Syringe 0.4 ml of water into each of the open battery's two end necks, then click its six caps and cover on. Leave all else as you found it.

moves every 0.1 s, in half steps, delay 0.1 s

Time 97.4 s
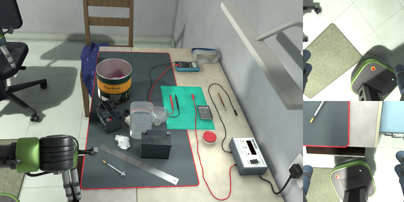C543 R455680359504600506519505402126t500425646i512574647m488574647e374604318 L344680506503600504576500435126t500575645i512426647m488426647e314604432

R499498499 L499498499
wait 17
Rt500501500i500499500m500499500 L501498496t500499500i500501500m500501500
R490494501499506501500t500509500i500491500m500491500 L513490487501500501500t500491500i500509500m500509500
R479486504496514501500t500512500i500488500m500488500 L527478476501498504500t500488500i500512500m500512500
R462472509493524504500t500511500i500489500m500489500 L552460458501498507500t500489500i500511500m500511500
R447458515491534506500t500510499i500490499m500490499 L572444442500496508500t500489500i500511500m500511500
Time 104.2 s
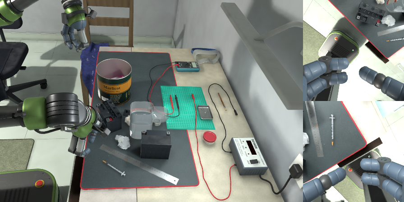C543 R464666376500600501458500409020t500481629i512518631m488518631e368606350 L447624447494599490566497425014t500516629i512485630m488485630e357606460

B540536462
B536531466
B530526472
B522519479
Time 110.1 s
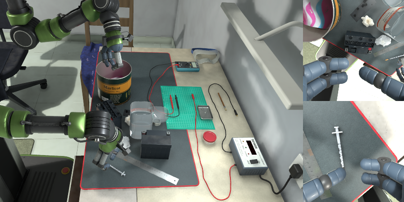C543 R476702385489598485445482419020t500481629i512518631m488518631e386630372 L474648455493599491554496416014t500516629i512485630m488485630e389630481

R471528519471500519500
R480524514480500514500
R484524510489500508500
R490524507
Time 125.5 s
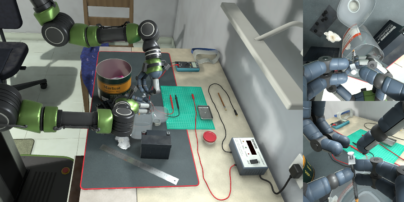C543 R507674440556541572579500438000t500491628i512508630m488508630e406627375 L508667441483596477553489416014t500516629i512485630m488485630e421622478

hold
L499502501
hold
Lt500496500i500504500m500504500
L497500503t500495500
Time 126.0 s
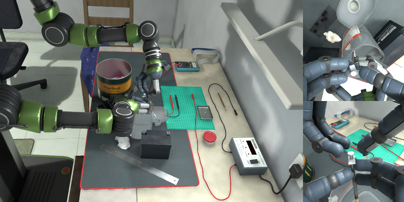C543 R507674440556541572579500438000t500491628i512508630m488508630e406627375 L508667441483596477553489416014t500516629i512485630m488485630e421622478

Lt500495500i500505500m500505500
Lt500495500i500505500m500505500
Lt500495500i500505500m500505500
Lt500495500i500505500m500505500
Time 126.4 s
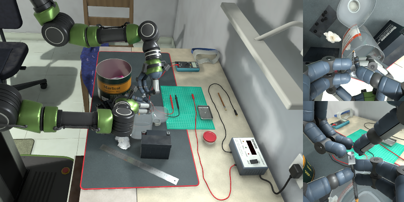C543 R507674440556541572579500438000t500491628i512508630m488508630e406627375 L508667441483596477553489416004t500511629i512490630m488490630e421622478

Lt500498500i500502500m500502500
Lt500498498i500501499m500502499
Lt500497498i500502499m500503499
hold
hold
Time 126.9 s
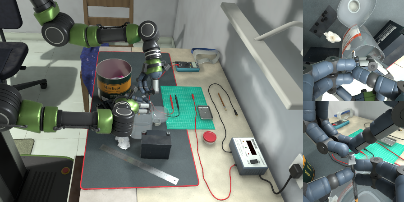C543 R507674440556541572579500438000t500491628i512508630m488508630e406627375 L508667441483596477553489416000t500506628i512495630m488493630e421622478

hold
hold
Ri500490495
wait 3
L499494504
L500486506
L501478507
L503474509
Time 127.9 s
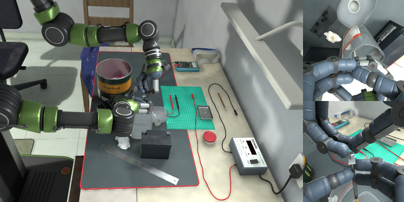C543 R507674440556540572579500438000t500491628i512508630m488508630e406627375 L508667441483596477553489416000t500506629i512495630m488494631e421622478

L503470509
L503470509
L504472507
hold
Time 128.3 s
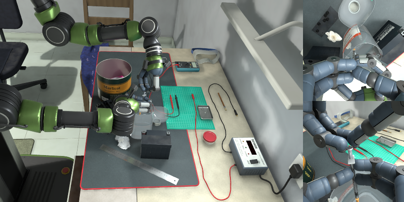C543 R507673440557540572579500438000t500491628i512508630m488508630e406627375 L508663442483596477553489416000t500507629i512495630m488493632e421622478

L500486506
hold
hold
hold
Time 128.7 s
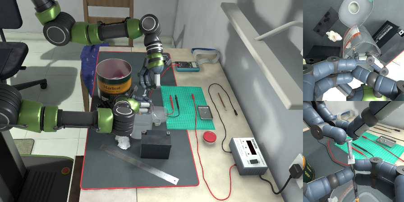C543 R507673440557540572579500438000t500491628i512508630m488508630e406627375 L509662442484596477553489416000t500507630i512495630m488493632e422622478

L500486506
L501476507
L503468509
L504466510
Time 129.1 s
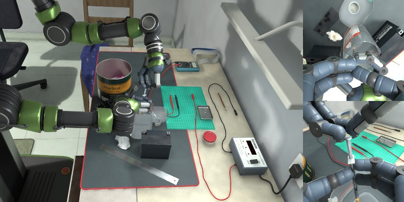C543 R507673440557540572579500438000t500491628i512508630m488508630e406627375 L509661443483596477553489416000t500507630i512495630m488493632e422622478

L504464510
L504466510
L503474509
hold
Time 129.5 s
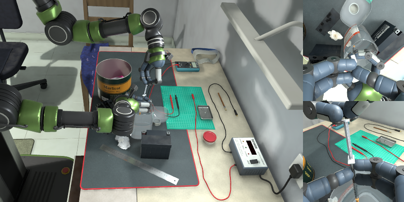C543 R507673440557540572579500438000t500491628i512508630m488508630e406627375 L510656444484596477553489416000t500507630i512495630m488493632e424621479

L499496504
L497504500
hold
hold
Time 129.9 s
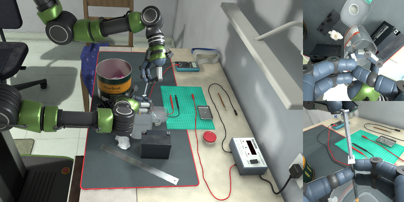C543 R507673440556541572579500438000t500491628i512508630m488508630e406627375 L510655444484596477553489416000t500507630i512495630m488493632e424621479

hold
hold
R496486501 L497486503
R496468501 L496472501
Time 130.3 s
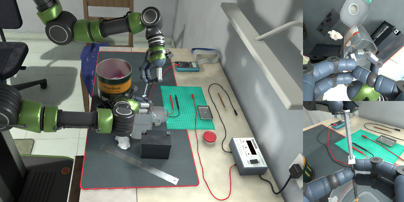C543 R507674440556541572579500438000t500491628i512508630m488508630e406627375 L510655444483596477553489416000t500507629i512495630m488493631e424621479

R496448501 L496450501
R497436503 L496438501
R499428501 L497428503
R497424503 L497426503
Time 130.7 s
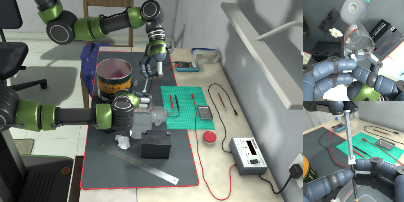C543 R506666440556541572579500438000t500491628i512508630m488508630e404628375 L510648444484596477553489416000t500506629i512495630m488494631e425620479

R494424503 L494426503
R487428501501500499500 L487428501
R469446500506500494500 L466444494506500497500
R449464496513500490500 L444462488511500492500
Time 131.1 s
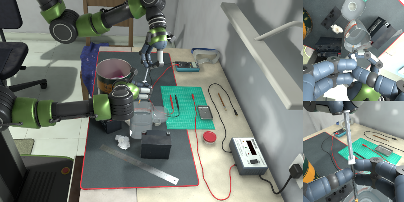C543 R506654440557541572579500438000t500491628i512508630m488508630e402628375 L509636444484596477553489416000t500506629i512495630m488494631e428619478

R435484493516500488500 L425478483516500488500
R425494492517500486500 L414488480517500486500
R422498492517500486500 L413494479517500486500
R422502492517500486500 L411498480516500488500
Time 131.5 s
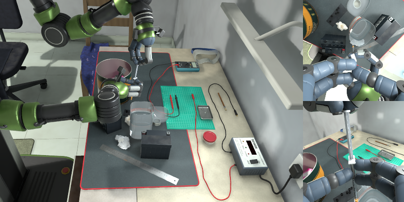C543 R496651438559531575579500438000t500491628i512508630m488508630e392630373 L498633441490598485552493415000t500506629i512495630m488494631e421622476

R424506493519500485500 L413502482519500488500
R425510495519500485500 L415508482519500488500
R434526495516500488500 L427522485514500489500
R446540496510500490500 L441538488511500492500
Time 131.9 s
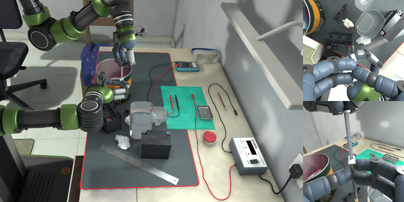C543 R484652437561519577579500438000t500491628i512508630m488508630e380630371 L485633437497600495552497415000t500506629i512495630m488494631e409626475

R465556498506500494500t500509495i500490493 L462556495
R482566501 L479566498
R491564503 L490564501
R497558503 L497556503
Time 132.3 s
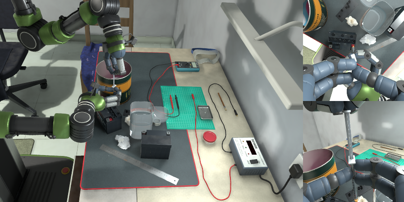C543 R479660436561514578579500438000t500491628i512508630m488508630e375630370 L479642436500600499552499415000t500506629i512495630m488494631e399629476

R497548503 L497548503
R497540503 L497540503
R496528501 L497528503
hold
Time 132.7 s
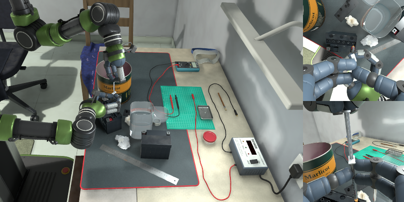C543 R479668436561514578579500438000t500491628i512508630m488508630e377630371 L479649436500600499552500415000t500506629i512495630m488494631e395629478

hold
hold
hold
R501506501 L500506500
R503512503 L501512501
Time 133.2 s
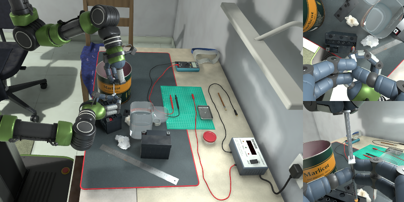C543 R479669436561514578579500438000t500491628i512508630m488508630e378630371 L479651436500600499552499415000t500506629i512495630m488494631e394630478

R503516503 L501516501
R501518501 L501518501
R499514501
L499508501
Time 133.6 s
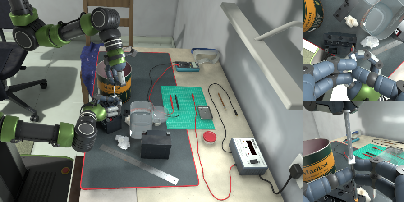C543 R480672436561514578579500438000t500491628i512508630m488508630e379630371 L480653436500600499552499415000t500506629i512495630m488494631e394630478

hold
hold
hold
L497506503
L497512503
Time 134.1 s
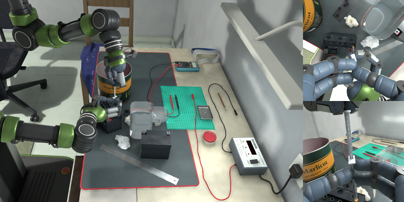C543 R480672436561514578579500438000t500491628i512508630m488508630e380630371 L480654436500600499552499415000t500506629i512495630m488494631e394630478

L497518503
L497522503
L497526503
L496528501
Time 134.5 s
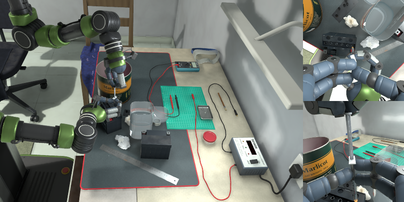C543 R479673436561514578579500438000t500491628i512508630m488508630e380630371 L480655436500600499552499415000t500506628i512495630m488493630e393630479

L494530503
L494528503
hold
hold
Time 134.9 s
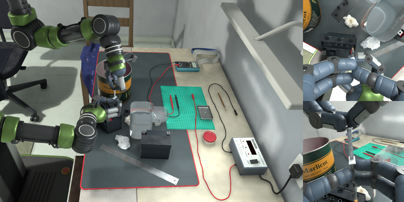C543 R479673436561514578579500438000t500491628i512508630m488508630e380630371 L480659436500600499552499415000t500506628i512495630m488493630e392630479

hold
L497510503
hold
hold
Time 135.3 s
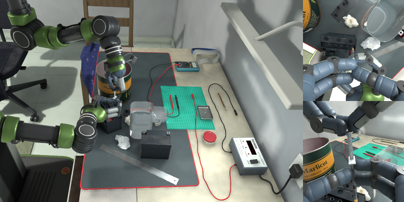C543 R479673436561514578579500438000t500491628i512508630m488508630e380630371 L480659436500600499552499415000t500506628i512495630m488493630e392630479

hold
L496510501
L496512501
hold
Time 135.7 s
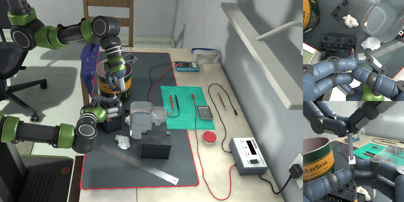C543 R479673436561514578579500438000t500491628i512508630m488508630e380630371 L480660436500600499552499415000t500506628i512495630m488493630e392630479

hold
L496504504
L496498504
hold
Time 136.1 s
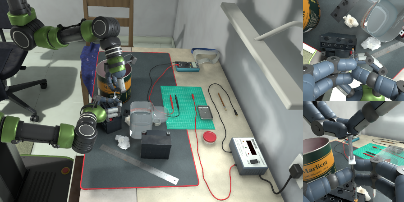C543 R479673436561514578579500438000t500491628i512508630m488508630e380630371 L480660436500600499552499415000t500506628i512495630m488493630e391630479

L497500503
hold
hold
R497488503 L497488503
R496474504 L496474504
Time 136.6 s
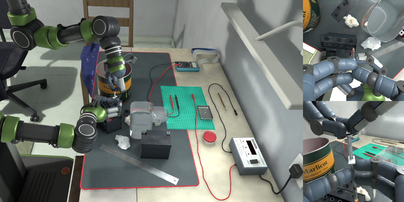C543 R480672436561514578579500438000t500491628i512508630m488508630e380630371 L480660436500600499552499415000t500506628i512495630m488493630e391630479

R491466511 L491466511
R485468522 L485466522
R475478541 L475476541
R467488557 L465486556
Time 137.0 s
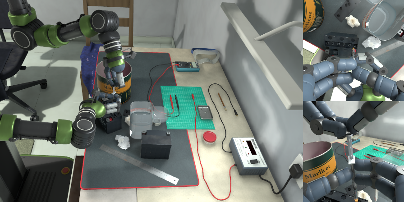C543 R478668438561514578579500438000t500491628i512508630m488508630e378630371 L478655438500600499552499415000t500506629i512495630m488494631e392630479

R459494567 L459494567
R456496573 L458498571
R456498570 L458498571
R459500567 L459500567
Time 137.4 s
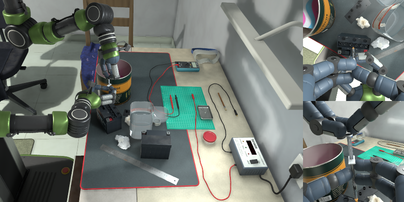C543 R473666448561514578578500438000t500491628i512508630m488508630e374630369 L473653448500600499552499415000t500506629i512495630m488494631e385630481

R467508552 L468508553
R477514536 L477514536
L487512521
R494508511
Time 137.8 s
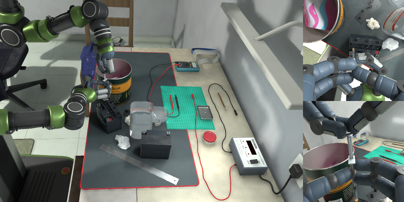C543 R468668456561514578578500438000t500491628i512508630m488508630e373630367 L468655456500600499552499415000t500506629i512495630m488494631e378630482

hold
hold
hold
R496506501 L497506503
R496512501 L497512503
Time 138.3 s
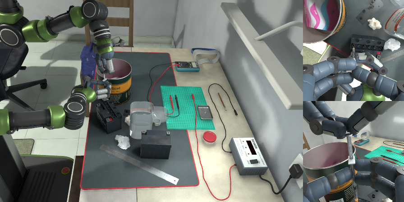C543 R468668456561514578579500438000t500491628i512508630m488508630e374630367 L468655456500600499552499415000t500506629i512495630m488494631e377630483

R496516501 L497516503
R497518503 L497518503
R497518503 L497518503
R497516503 L496518501
